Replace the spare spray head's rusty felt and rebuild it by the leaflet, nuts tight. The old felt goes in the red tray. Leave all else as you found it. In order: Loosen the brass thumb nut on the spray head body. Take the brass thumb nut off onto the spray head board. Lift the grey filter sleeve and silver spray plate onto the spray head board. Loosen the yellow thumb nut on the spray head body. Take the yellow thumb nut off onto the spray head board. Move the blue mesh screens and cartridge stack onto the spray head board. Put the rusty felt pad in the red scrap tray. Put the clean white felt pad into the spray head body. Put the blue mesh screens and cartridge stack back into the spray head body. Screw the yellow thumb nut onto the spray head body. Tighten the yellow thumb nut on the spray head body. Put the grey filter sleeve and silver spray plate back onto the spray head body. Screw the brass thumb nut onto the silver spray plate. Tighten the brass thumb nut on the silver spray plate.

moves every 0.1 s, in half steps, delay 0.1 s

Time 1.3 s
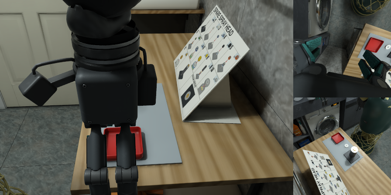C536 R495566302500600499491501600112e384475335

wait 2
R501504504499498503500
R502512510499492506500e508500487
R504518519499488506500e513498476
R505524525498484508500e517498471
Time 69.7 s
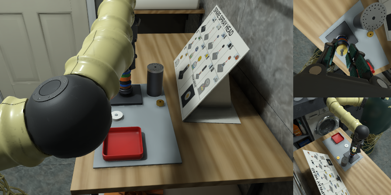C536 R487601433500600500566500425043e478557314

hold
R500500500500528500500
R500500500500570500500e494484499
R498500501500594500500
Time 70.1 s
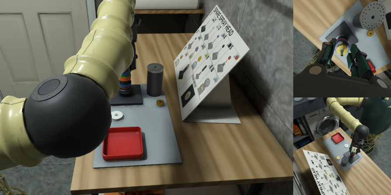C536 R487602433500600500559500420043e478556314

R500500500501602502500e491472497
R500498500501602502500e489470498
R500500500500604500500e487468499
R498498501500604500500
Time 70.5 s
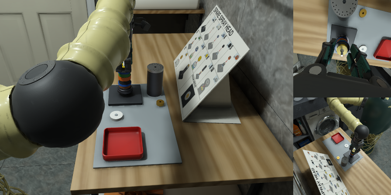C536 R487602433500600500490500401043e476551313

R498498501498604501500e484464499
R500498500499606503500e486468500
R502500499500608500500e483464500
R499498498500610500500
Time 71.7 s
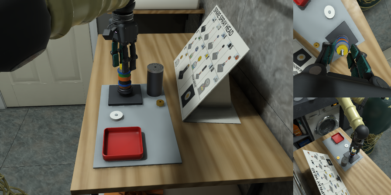C536 R487602433500600500444500583043e461523317

R499500498500606500500
R498500501500608500500e457452522
R498498501500608500500
R502500499501602502500e457458525
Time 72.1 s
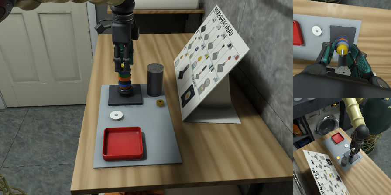C536 R487602433500600500521500598043e452513321

R500498500501584502500
R500498500500564500500e469476519
R500500500500542500500
R500500500500524500500
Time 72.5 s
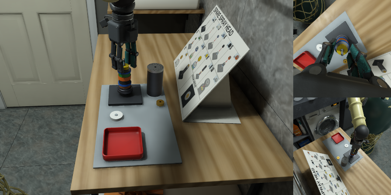C536 R487602432500600500576500565043e444505327

hold
hold
hold
hold
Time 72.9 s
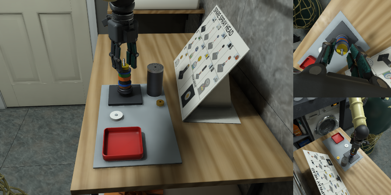C536 R487602432500600500582500557043e442504328

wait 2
R497500499
hold
R498500501
hold
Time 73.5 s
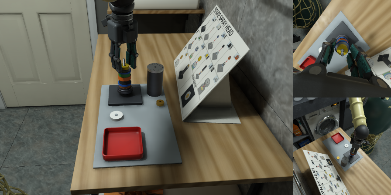C536 R487602432500600500582500557043e442504328

hold
R500500500500500500477
hold
hold
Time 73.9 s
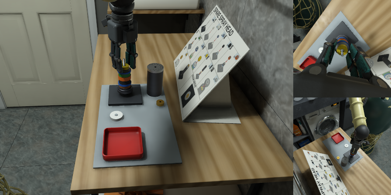C536 R487602432500600500582500557030e442504328

hold
R498500501500498500500
R498500501500462500500e521516485
R498500501500418500500
R500500500500394500500e554546465
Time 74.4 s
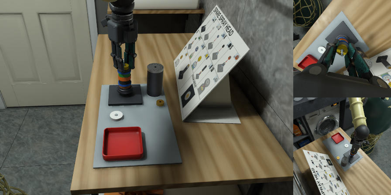C536 R487602433500600500575500566028e444505327

R500500500500388500500
R500500500500388500500e552554469
R498500501500388500500
R500500500500388500500e545554476
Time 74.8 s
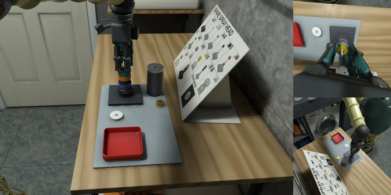C536 R487602433500600500503500600028e454515320

R498498501500388500500
R500498500500388500500e539552483
R500498500500388500500
R500498500500390500500e532550487
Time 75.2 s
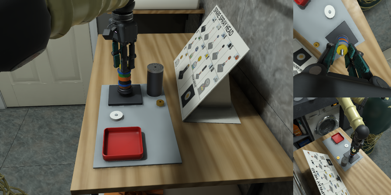C536 R487602433500600500427500568028e463526316

R498498501502392499500
R500498500502394499500e526546492
R500498500502392499500
R500498500502394499500e521542495
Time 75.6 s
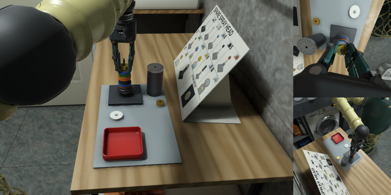C536 R487602433500600500400500493028e469536314

R498500501502394499500e521544495
R498500501502394499500e519542496
R498500501502392499500
R498500501502392499500e516538499
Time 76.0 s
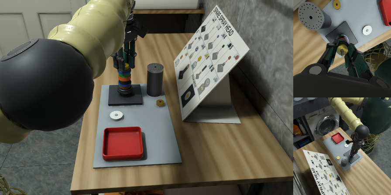C536 R487602433500600500435500424028e474545313

R498500501502392499500
R498500501502394499500e514536500
R498500501502394499500e514538500
R498498501501402502500
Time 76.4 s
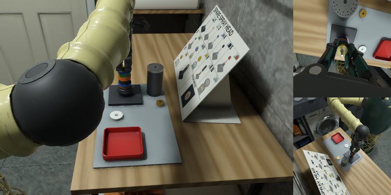C536 R487601433500600499511499401028e477553314

R498496501501424502500e507522500
R500494500500452500500
R500496500500478500500
R498498501500494500500
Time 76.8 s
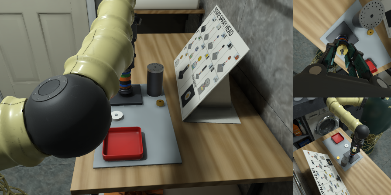C536 R487601433500600500563500423028e478557314

hold
hold
R500478500e498494501
R501454497500508500500e494482502
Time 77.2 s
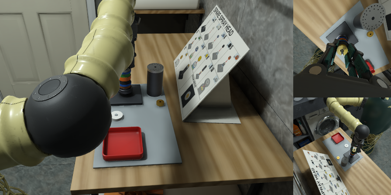C536 R487600433500600500566500425028e478557314

R506436491500530500500e487462495
R518434480500552500500e484454487
R542454459500566500500e489466466
R564482438500572500500e495484447
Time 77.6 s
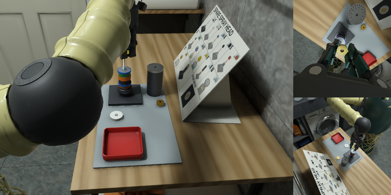C536 R490587430500600500542500409028e476550313

R575500429500574500500e496488442
R574502427500574500500e496488445
R572504428500574500500e495490447
R570514432500574500500e497498451
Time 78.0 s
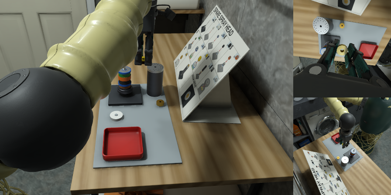C536 R505587415500600501488500401028e475547301

R563540439498574501500e501510456
R552566452497574499500e504518463
R534584469499572498500e507526471
R517594483500572500500e507526478
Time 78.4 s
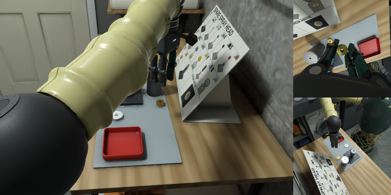C536 R518597403500600500437500423028e475549291

R507602493500574500500e508524490
R502600499500570500500e509526496
R498590501500548500500e510528498
R500576500500526500500e509528499
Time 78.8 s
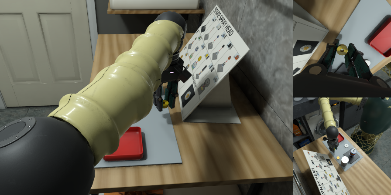C536 R519619401500600500406500465028e477555288

R500558500e507524500
R501540502e506520498
R498518501
hold
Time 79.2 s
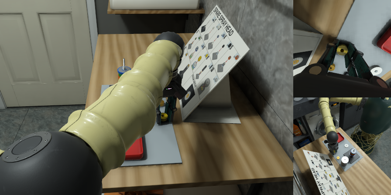C536 R520631401500600500404500471028e478560288

hold
R500502500500500500530
hold
hold
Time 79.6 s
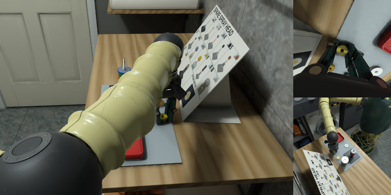C536 R519631401500600500404500471037e479560288

hold
R498492501
R498466501
R498436501e491472501
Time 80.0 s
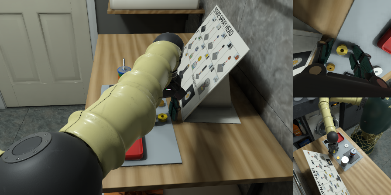C536 R519630401500600500404500471059e479560288

R498412501e487462502
R500400500e485458503
R493398505e484456509
R486398512e483454514
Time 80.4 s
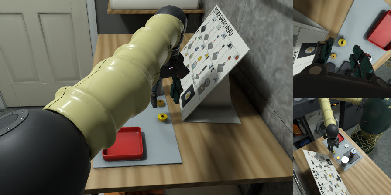C536 R519610401500600500404500471059e476553288

R474406525e483454524
R458418541e484456533
R442446557e488466542
R430472568e490474548
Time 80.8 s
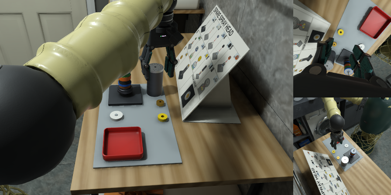C536 R512591408500600500404500472059e472543293

R426490573e492480552
R425498571e493484553
R429500569e494488551
R436502562
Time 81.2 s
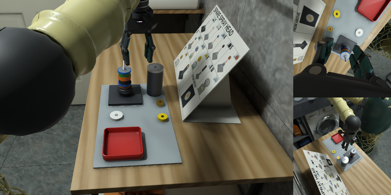C536 R496589423501600500404500472058e470538305

R451506549
R467512533
R484510516
R495504503501500502500
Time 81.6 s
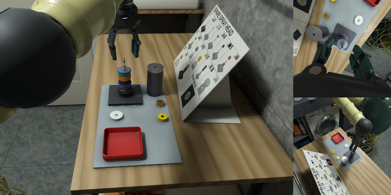C536 R487591433501600500404500472059e469535313

hold
R500498500
hold
hold
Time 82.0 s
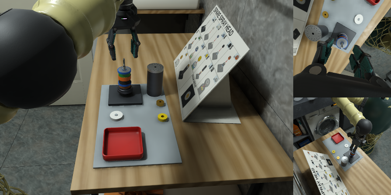C536 R487591433500600500404500472059e469536314

R500522500e507514500
R500548500e513524498
R501568502e516530499
R501576502e516532499
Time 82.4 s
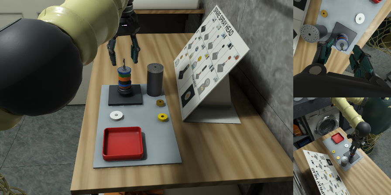C536 R487598433500600500404500471059e470538314

R500578500e516534499
R500570500e513530498
R500556500e510524500
R500538500e507518500
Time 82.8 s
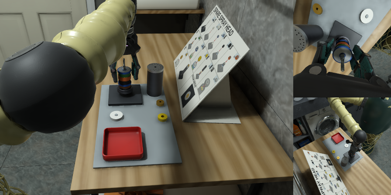C536 R487614433500600500404500471059e474545314

R500518500
R500506500
hold
hold
R500498500500500500480
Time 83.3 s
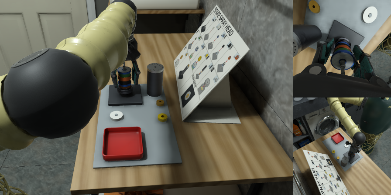C536 R487617433500600500404500471059e475548314

hold
hold
hold
hold
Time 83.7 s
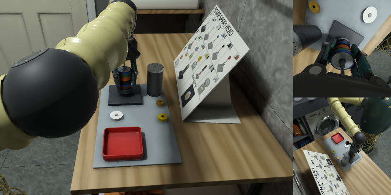C536 R487617433500600500404500471044e475548314

hold
R500478500500500500490
R500452500
R498426501e487470499
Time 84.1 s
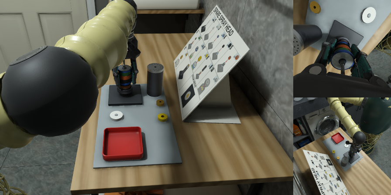C536 R487614433499600500404499471044e474547314

R498412501e484466499
R499400498e480458502
R501402494e479460498
R518428463e488474472
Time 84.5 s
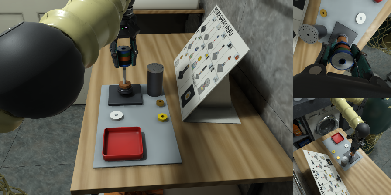C536 R487595433500600500404500471044e471539313

R537464431e499492440
R549488413e504504422
R549506410e506514421
R543536422e509526428
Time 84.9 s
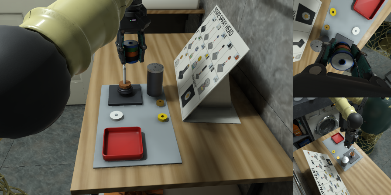C536 R495588418500600501404500472044e470536302

R538562435e511532442
R525584456e515540458
R513598476e518546473
R506602491e518544487
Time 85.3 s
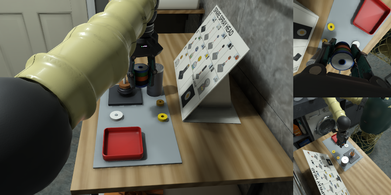C536 R502603406500600500404500471044e472543289

R502602499e518544497
R500592500e516542499
R500578500e513536498
R500560500e510528500
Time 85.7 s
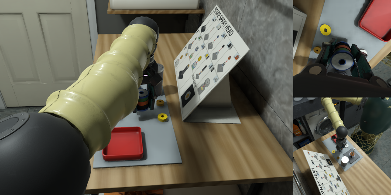C536 R502624405500600500404499471044e476553288

R498542501e506518501
R498522501e503510501
Re502504499
hold
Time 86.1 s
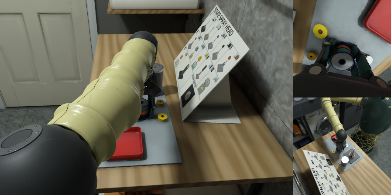C536 R502631405500600500404500471044e477557288

hold
R500502500500500500515
hold
hold
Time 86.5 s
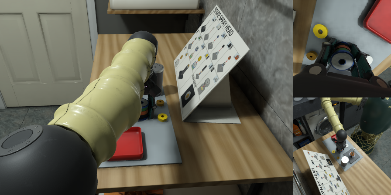C536 R502631405500600500404500471048e478557288

hold
R500494500
R498468501
R498436501e490472500
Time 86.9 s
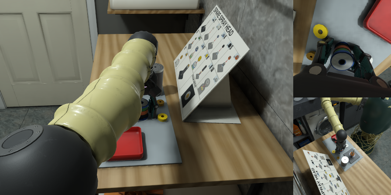C536 R502631405500600500404500471059e478557288

R498412501e486464497
R500402500e483456500
R498396504e482454505
R492396513e482454513
